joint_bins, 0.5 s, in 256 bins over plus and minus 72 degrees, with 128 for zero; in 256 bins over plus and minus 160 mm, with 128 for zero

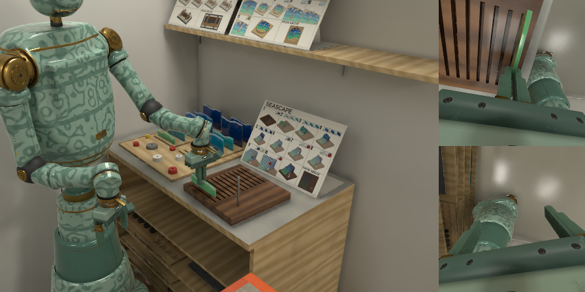R joints -1 -1 1 104 44 -128 44, 333 -241 922, 0 0 -100, 0 -100 0, 110. L joints 33 2 -29 69 57 -119 36, 480 114 962, 1 0 -100, -52 -85 0, 5. Torso joints 531. Base. Camera 1010 -1096 1707, -32 85 -41, 93 36 1

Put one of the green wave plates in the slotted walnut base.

128 128 128 128 128 128 128 255 126 130 127 129 125 135 125 1 128 128 128 128
